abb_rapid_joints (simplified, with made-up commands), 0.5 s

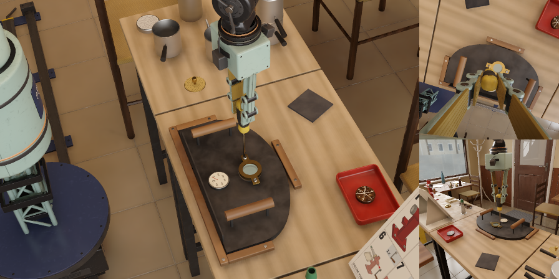R joints 39 34 103 0 43 -50, 616 -470 215, 0 0 -100, 19 -98 0, 31. Torso joints 162. Camera 283 -1513 1411, 15 63 -76, 95 -30 -6
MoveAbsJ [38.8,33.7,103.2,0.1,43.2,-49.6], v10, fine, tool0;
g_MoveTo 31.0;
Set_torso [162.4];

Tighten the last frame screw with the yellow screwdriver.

MoveAbsJ [38.7,34.1,103.6,0.2,42.4,-29.4], v20, fine, tool0;
g_MoveTo 20.3;
